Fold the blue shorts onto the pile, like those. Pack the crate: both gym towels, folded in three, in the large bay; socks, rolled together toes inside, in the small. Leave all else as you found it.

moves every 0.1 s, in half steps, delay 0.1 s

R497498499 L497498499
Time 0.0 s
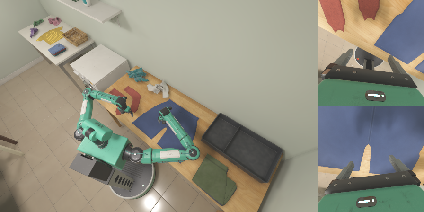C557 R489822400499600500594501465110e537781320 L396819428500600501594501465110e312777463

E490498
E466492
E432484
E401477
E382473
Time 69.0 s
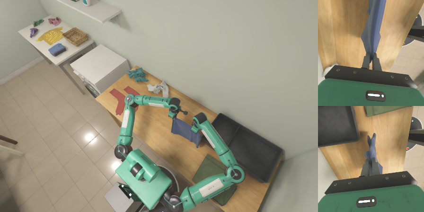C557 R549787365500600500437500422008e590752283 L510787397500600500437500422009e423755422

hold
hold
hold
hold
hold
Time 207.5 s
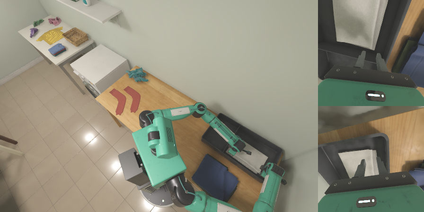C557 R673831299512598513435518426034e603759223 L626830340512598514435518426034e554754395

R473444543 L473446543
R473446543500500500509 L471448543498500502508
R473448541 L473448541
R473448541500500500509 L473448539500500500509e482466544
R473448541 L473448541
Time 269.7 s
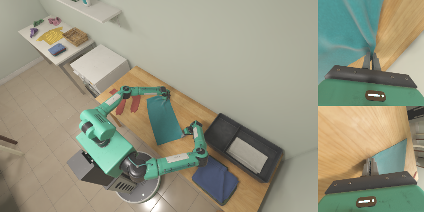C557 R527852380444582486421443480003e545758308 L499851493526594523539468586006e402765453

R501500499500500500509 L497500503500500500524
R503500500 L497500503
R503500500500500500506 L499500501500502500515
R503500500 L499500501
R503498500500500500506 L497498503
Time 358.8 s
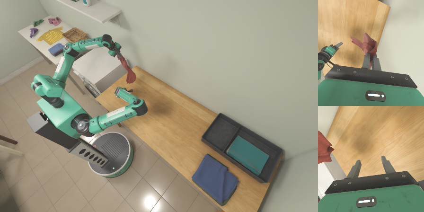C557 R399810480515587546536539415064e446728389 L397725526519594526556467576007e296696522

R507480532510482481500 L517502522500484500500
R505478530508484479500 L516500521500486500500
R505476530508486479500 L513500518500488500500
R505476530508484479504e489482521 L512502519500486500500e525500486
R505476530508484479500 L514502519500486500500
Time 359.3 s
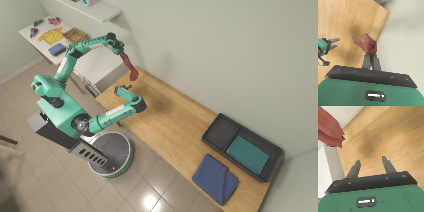C557 R401805489523580556556536425071e444725393 L402726532515595528545468583007e303697519

R505478530507484481500 L514500519500488500500
R505476530507486481500 L510500515500490500500
R504472529508488479503 L506500510500492500500
R501472528507488478500 L505500509499494499500
R501472526507486478500 L504498507501494499500
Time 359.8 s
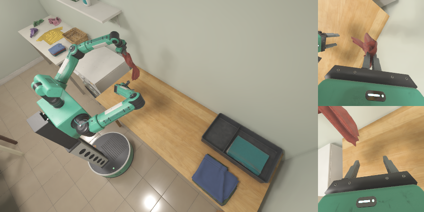C557 R403798498529570565572528437074e441720398 L406727537512595529537469588007e308697516

R503472527507486478500 L504498507501494499500
R503474527507488478503 L504500507500494500500
R501472526507488478500 L504500504
R500470524507490478500 L503498503500498500500
R500468524507490478500 L499498501
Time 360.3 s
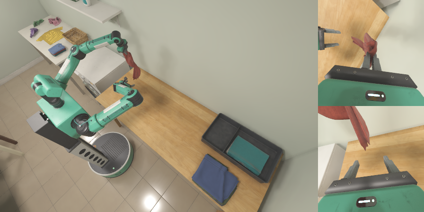C557 R404791506535559573584515448077e439717402 L407727539511595529533469589007e311698514

R500468524507490478504 L499498501500498500500
R500468524507490478500 L499498501
R500472521505492479500e483486520 L500500500500498500500
R499482514504494486500
L497498500
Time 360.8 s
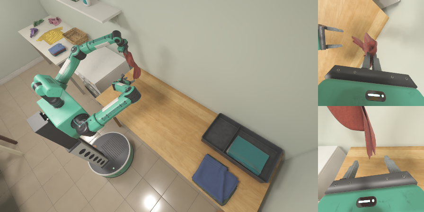C557 R405784512539547579590501456081e435712406 L408727540510595529532469590007e312698514

hold
hold
hold
hold
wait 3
L497498497
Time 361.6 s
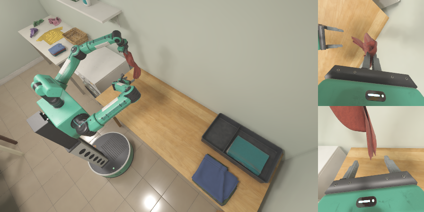C557 R405784512539547579590500456081e435712406 L408727540510595529532469590007e312698514

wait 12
R508508515500500500497
R517516531500500500495
R520520538
R520520538500500500497
R521520535
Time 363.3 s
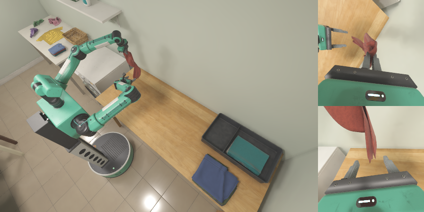C557 R408787518539547579590500456076e434715409 L408727540510595529532469590007e312698514

R521520535
R521520535
R518518535500500500493
R515516529
R511512522500500500495
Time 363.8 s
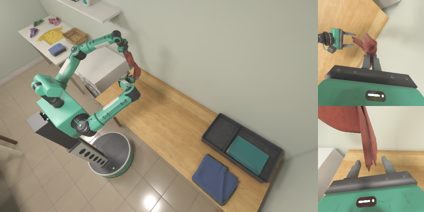C557 R414792529538547579590500456066e432721414 L408727540510595529532469590007e312698514

R509510519
R507510517
R504506510
hold
R499498499
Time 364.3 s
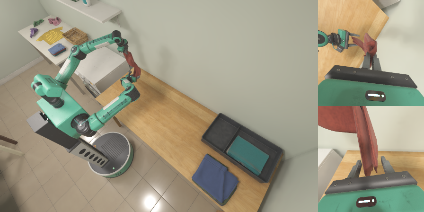C557 R416796535538547579590500456061e430724417 L408727540510595529532469590007e312698514

R499496499500500500488
Re494498508
hold
hold
hold
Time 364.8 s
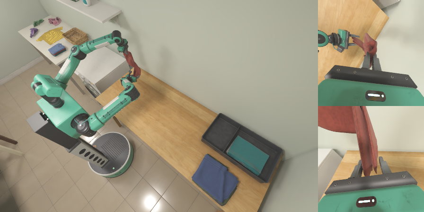C557 R417796535538547579590500456049e430724418 L408727540510595529532469590007e312698514

R497498497501500499488
hold
hold
hold
R499498499500500500488
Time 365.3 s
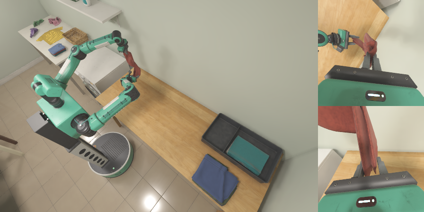C557 R416796535539547580590500456037e430724418 L408727540510595529532469590007e312698514

hold
hold
hold
R499498499500500500488
hold
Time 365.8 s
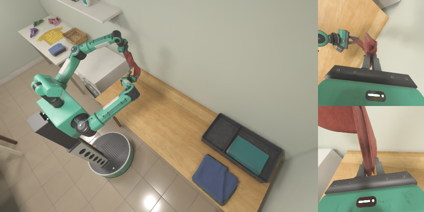C557 R417796535539547580590500456015e430724418 L408727540510595529532469590007e312698514

hold
hold
R499498499500500500488
hold
hold
hold
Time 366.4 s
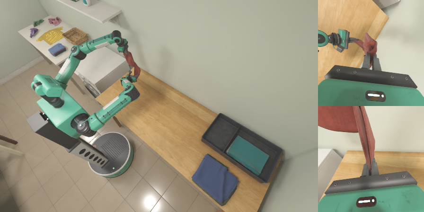C557 R417796535539547579590500456004e430724418 L408727540510595529532469590007e312698514

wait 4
R497496497
hold
hold
R497498500
hold
R499498499
hold
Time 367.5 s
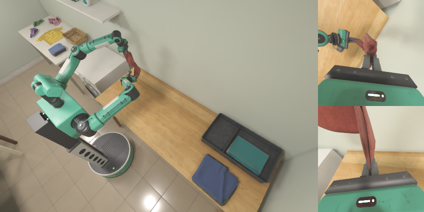C557 R416796535539547579590500456004e430724418 L408727540510595529532469590007e312698514

hold
R491498492500492500500 L493498498499506499500
R484498488497484500500 L487496498499514499500
R480498486497482500500 L485496498499518499500
R480500486499482501500e517512480 L486496496497518497500
R480500486499482501500e521526476 L487496498497516497500
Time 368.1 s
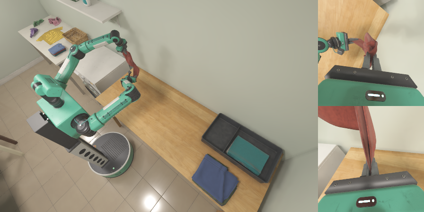C557 R413796532530548582594500466004e432723415 L406727540514595527541470586007e309699516

R482500486499482501500e524530470 L487498498499516499500
R481500485497480500500e521528473 L487498498497518500500
R481500485497480500500e518526476 L486496496496518498500
R480498486500482500500e515522478 L482496497495518497500
R475498484501482501500e514524480 L476494497495518497500
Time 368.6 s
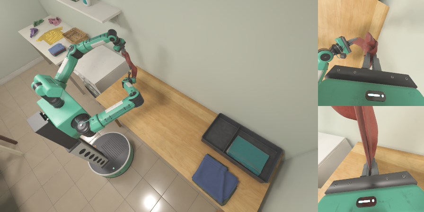C557 R408796529515550585599500483004e438729407 L403727540520596521554471579007e303700520

R475500484501482501500e512522481 L475494498495518497500
R474498486501482501500e511518482 L476494497496520496500
R475500484501482501500e509514484 L476494497496520496500
R475500484501482501500e509518484 L475494496495518497500
R477500486501482501500 L478494496493518495500
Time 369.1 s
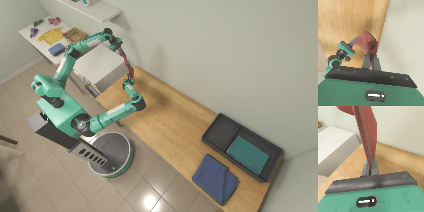C557 R402797525500549587600501499004e441733401 L396726540526596513567473569007e295702526

R475500484501482501500 L476494497493518495500
R477500486501482501500e506510489 L475496493489518494500e477512513
R480500486501484501500e505514490 L476494492486516491500
R480500486503486500500e505510490 L477494489488514489500
R479498489503486500500e502510496 L477496489485514489500
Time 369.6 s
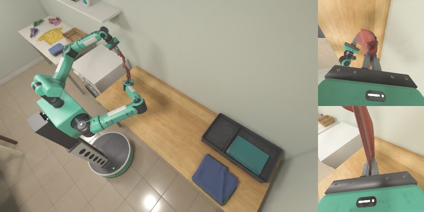C557 R396797522486548587599502515004e444736397 L391725539533594499575474560007e286705530

R481500488501484501500e502506496 L475496490485516489500
R481500488501484501500e502502496 L476498492485516489500
R480500486501486501500e500500500 L477494489485514489500
R480502486501486501500e500498500 L477496489485514489500
R480500486501484501500e500496500 L477494489487514488500
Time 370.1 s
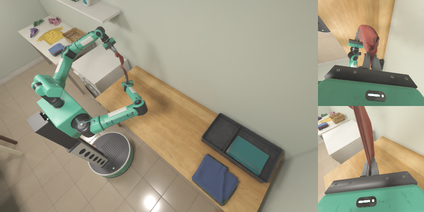C557 R391797519474546585596503528004e445738395 L384725536541589481581474553007e278712534

R481500488501486501500 L478496490485514489500
R488498492 L486496494
R496500496500496500500 L495498497497504497500
hold
L499496496500500500500
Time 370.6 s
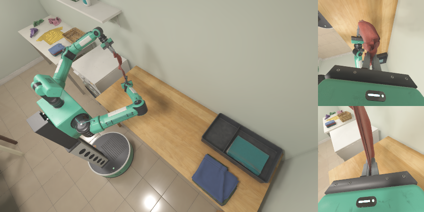C557 R388797517467545583593503536004e445737394 L381725535545585471583472548007e273717536

hold
hold
hold
hold
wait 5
R499498499499500501500
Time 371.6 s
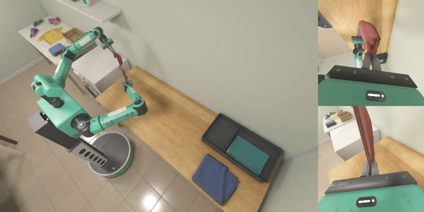C557 R388797517467545583593503536004e445737394 L381725535545585471583473548007e273717536

R499500499495506512500 L499496499500498500500
R499500499492510524500 L499498499
R497500497488512529500e500506500 L499498499499498499500
R499498496487514528500 L497498500
R500500497487514528500 L499498501
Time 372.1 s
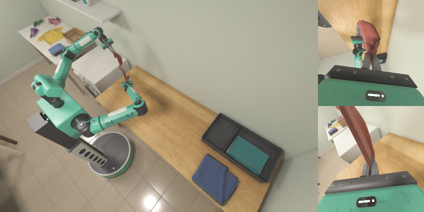C557 R388797517465546582594522528004e445738394 L381725535545584472582473550007e273717536

R499500499487514528500 L499498501499498499500
R497500497487514528500
R497498497487514528500 L497498500
R500498497489514526500 L499500499
R500500497487516528500 L500500500499498499500
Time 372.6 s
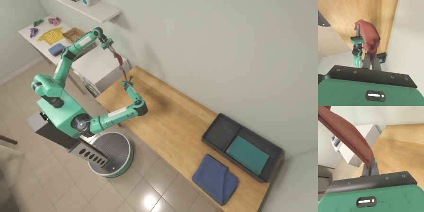C557 R388797517464546581587548511004e445738394 L381725536546584471582472551007e272717536

R499502496487516528500
R497500497487514528500 L497498500
R497498497487514528500 L499498499
R499498499487516528500 L499500499497498500500
R500500497486516526500 L499500499
